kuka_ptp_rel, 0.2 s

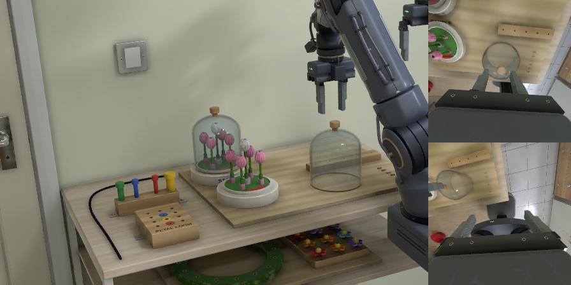R joints 92 -44 100 81 24 93 10, 377 -7 342, 0 0 -100, 0 -100 0, 110. L joints 1 18 12 96 -25 72 26, 446 217 217, 0 0 -100, 12 -99 0, 48. Torso joints 538. Base. Camera -1097 894 673, 93 -22 -30, -25 -97 -7

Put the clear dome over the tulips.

L: PTP_REL {A1 -0.29, A2 0.18, A3 0.04, A4 1.49, A5 -0.25, A6 -1.40, A7 1.04}
